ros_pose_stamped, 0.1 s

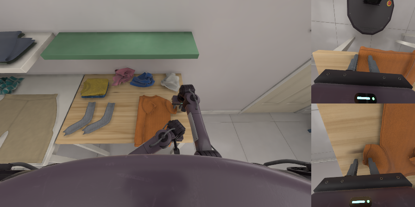R 529 -154 15, 7 9 -99, 0 100 9, 31. L 296 -82 14, 0 5 -100, 0 100 5, 30. Base. Head 0 58. Camera 122 -1 719, 53 0 -85, 0 -100 0
right_pose: {position: {x: 0.5289, y: -0.1541, z: 0.0149}, orientation: {x: 0.002, y: 0.998, z: 0.046, w: 0.035}}
right_gripper: {position: 0.0313}
left_pose: {position: {x: 0.2957, y: -0.0823, z: 0.0141}, orientation: {x: 0.002, y: -1.000, z: -0.024, w: 0.000}}
left_gripper: {position: 0.0302}
base: {forward: 0.0000, left: 0.0000, turn_left: 0.000}
head: {pan: -0.001, tilt: 1.013}

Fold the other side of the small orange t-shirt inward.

right_pose: {position: {x: 0.5288, y: -0.1535, z: 0.0121}, orientation: {x: 0.002, y: 0.998, z: 0.046, w: 0.035}}
right_gripper: {position: 0.0273}
left_pose: {position: {x: 0.2954, y: -0.0816, z: 0.0118}, orientation: {x: 0.001, y: -1.000, z: -0.024, w: 0.000}}
left_gripper: {position: 0.0273}
base: {forward: 0.0000, left: -0.0001, turn_left: 0.000}
